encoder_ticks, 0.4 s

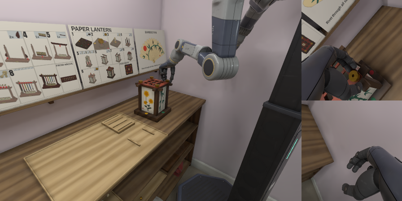R joints -97 76 139 132 -24 -33 -30, 302 -199 328, 0 0 -100, 83 -56 0, 34, tips 15 23 125, 24 71 126, 6 71 125, -10 40 67, -21 39 60. L joints 51 -1 -69 95 -15 -60 24, 455 112 231, 0 0 -100, -100 -6 0, 33, tips 18 -22 124, 24 -71 125, 5 -71 125, -10 -42 60, -22 -40 54. Torso joints 835. Base. Camera -256 693 498, 76 -49 -41, -53 -85 3
948,2910,3631,3545,1773,1674,1703,34,15,23,125,24,71,126,6,71,125,-10,40,67,-21,39,60,2634,2031,1262,3126,1873,1367,2322,33,18,-22,124,24,-71,125,5,-71,125,-10,-42,60,-22,-40,54,835,0,0,2048

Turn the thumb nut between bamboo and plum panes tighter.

947,2909,3632,3546,1775,1673,1703,34,15,23,125,24,71,126,6,71,125,-10,41,66,-21,39,60,2619,2047,1243,3121,1831,1345,2415,33,16,-22,125,24,-71,126,7,-71,125,-10,-40,65,-21,-39,58,835,0,0,2048
